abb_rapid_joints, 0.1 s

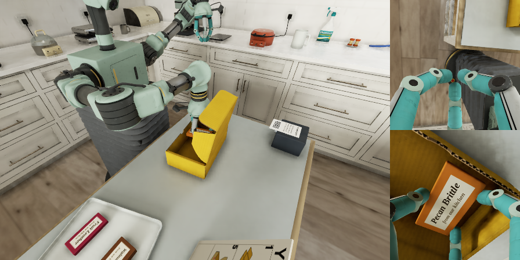R joints 100 21 -92 98 -120 109 132, 501 -53 80, 8 -1 -100, 0 100 -1, 69, tips 0 -46 147, 35 21 147, -35 21 147. L joints 149 65 -101 108 -102 135 -60, 343 329 334, 18 -19 -97, 47 -84 25, 10, tips 0 13 146, 11 -7 146, -11 -7 146. Torso joints 226. Base. Camera 726 -570 555, -34 69 -64, 90 44 -1
T_ROB_R: MoveAbsJ [99.9,20.6,-92.1,97.6,-119.9,108.6,131.7], vmax, fine, tool0;
T_ROB_R: g_MoveTo 68.6;
T_ROB_R: Set_thumb [0.0,-45.6,146.8];
T_ROB_R: Set_index [34.6,20.9,146.5];
T_ROB_R: Set_middle [-34.9,21.2,146.7];
T_ROB_L: MoveAbsJ [148.8,65.2,-100.8,108.1,-102.5,135.2,-59.5], vmax, fine, tool0;
T_ROB_L: g_MoveTo 9.9;
T_ROB_L: Set_thumb [0.0,13.0,146.4];
T_ROB_L: Set_index [10.7,-6.7,146.4];
T_ROB_L: Set_middle [-11.4,-6.7,146.2];
Set_torso [226.1];
Set_base [0.0,0.0,0.0];

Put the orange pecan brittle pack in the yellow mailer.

T_ROB_R: MoveAbsJ [96.1,20.2,-93.2,95.3,-120.9,106.2,131.0], vmax, fine, tool0;
T_ROB_R: g_MoveTo 53.4;
T_ROB_R: Set_thumb [0.0,-37.3,145.6];
T_ROB_R: Set_index [34.1,15.9,146.1];
T_ROB_R: Set_middle [-33.9,15.3,145.9];
T_ROB_L: Set_thumb [0.0,12.4,146.1];
T_ROB_L: Set_index [11.2,-6.5,146.0];
T_ROB_L: Set_middle [-10.9,-6.5,146.0];
Set_base [0.1,0.0,0.0];
